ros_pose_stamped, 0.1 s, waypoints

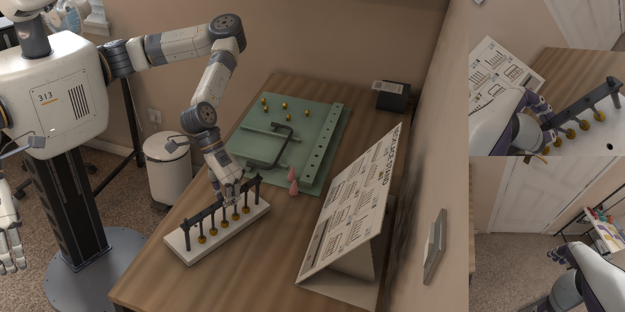R 443 -298 241, 0 0 -100, 91 -41 0, 96, tips 15 -12 123, 21 106 124, 4 106 125, -13 107 122, -28 104 102. L 578 151 128, 2 0 -100, -100 8 -2, 13, tips 16 -32 124, 24 -60 126, 7 -60 125, -10 -43 56, -22 -41 51. Base. Camera 1135 -402 897, -54 57 -62, 73 68 -1
right_pose: {position: {x: 0.4430, y: -0.2983, z: 0.2411}, orientation: {x: 0.840, y: 0.542, z: -0.002, w: 0.002}}
right_gripper: {position: 0.0960}
right_thumb: {thumb_x: 0.0149, thumb_y: -0.0120, thumb_z: 0.1231}
right_index: {index_x: 0.0211, index_y: 0.1057, index_z: 0.1242}
right_middle: {middle_x: 0.0040, middle_y: 0.1063, middle_z: 0.1253}
right_ring: {ring_x: -0.0125, ring_y: 0.1067, ring_z: 0.1216}
right_little: {little_x: -0.0281, little_y: 0.1044, little_z: 0.1022}
left_pose: {position: {x: 0.5784, y: 0.1514, z: 0.1276}, orientation: {x: -0.677, y: 0.736, z: -0.010, w: 0.007}}
left_gripper: {position: 0.0133}
left_thumb: {thumb_x: 0.0158, thumb_y: -0.0317, thumb_z: 0.1242}
left_index: {index_x: 0.0240, index_y: -0.0600, index_z: 0.1255}
left_middle: {middle_x: 0.0069, middle_y: -0.0599, middle_z: 0.1255}
left_ring: {ring_x: -0.0098, ring_y: -0.0431, ring_z: 0.0556}
left_little: {little_x: -0.0217, little_y: -0.0415, little_z: 0.0510}
base: {forward: 0.0000, left: 0.0000, turn_left: 0.000}

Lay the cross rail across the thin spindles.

right_pose: {position: {x: 0.4426, y: -0.2987, z: 0.2411}, orientation: {x: 0.840, y: 0.542, z: -0.002, w: 0.002}}
left_pose: {position: {x: 0.5787, y: 0.1515, z: 0.1249}, orientation: {x: -0.677, y: 0.736, z: -0.010, w: 0.007}}
left_gripper: {position: 0.0004}
left_thumb: {thumb_x: 0.0174, thumb_y: -0.0457, thumb_z: 0.1201}
left_index: {index_x: 0.0229, index_y: -0.0540, index_z: 0.1237}
left_middle: {middle_x: 0.0063, middle_y: -0.0536, middle_z: 0.1229}
left_ring: {ring_x: -0.0100, ring_y: -0.0426, ring_z: 0.0561}
left_little: {little_x: -0.0213, little_y: -0.0415, little_z: 0.0511}
base: {forward: -0.0001, left: 0.0001, turn_left: 0.000}
